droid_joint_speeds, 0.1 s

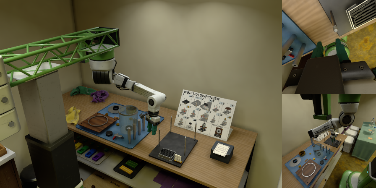R joints -24 64 112 117 -63 -86 -78, 532 -204 150, -10 4 -99, -37 -93 0, 36. Torso joints 610. Base. Camera -685 -869 1073, 77 47 -42, 51 -86 -2

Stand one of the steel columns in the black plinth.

[-0.55, 0.51, 0.22, 0.24, -0.13, 0.31, 1.01, 0.62, 0.005, 0.000, 0.000, 0.00]
